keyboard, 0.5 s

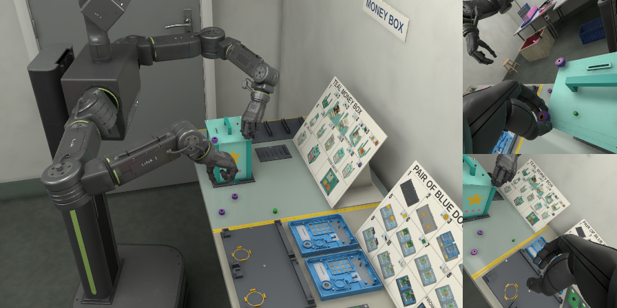R -42 833 1060, 0 100 0, 90 0 44, 22, tips 13 21 105, 20 56 105, 5 56 105, -8 34 55, -18 33 50. L 44 903 1393, 0 100 -1, 49 0 87, 13, tips 14 -25 105, 20 -50 105, 6 -51 105, -8 -36 47, -18 -35 43. Base. Camera 1092, -1 58 82, 100 2 0

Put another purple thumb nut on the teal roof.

L> z17 thumb -2 24 5 index 1 -17 3 middle 0 -15 2 ring 0 0 3 little 0 1 2
